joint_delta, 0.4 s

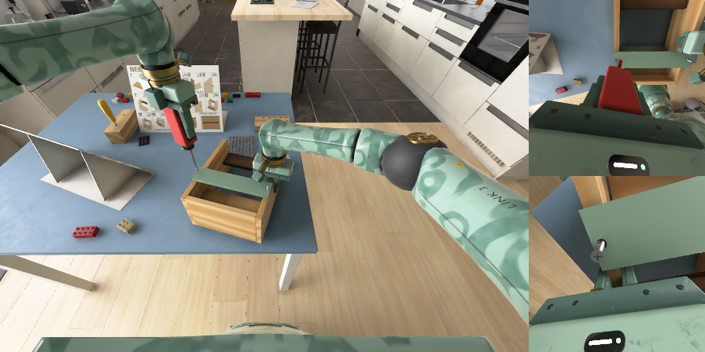R joints 80 6 -98 61 111 -90 -80, 515 -25 113, -5 1 -100, 28 96 0, 15. L joints 105 34 -96 81 137 -113 54, 535 203 330, -3 1 -100, -49 -87 1, 42. Torso joints 383. Base. Head 0 50. Camera 126 0 635, 64 0 -77, 0 -100 0

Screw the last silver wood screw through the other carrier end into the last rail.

R500497502491508494493485 L486502501502485511488490 B500500500
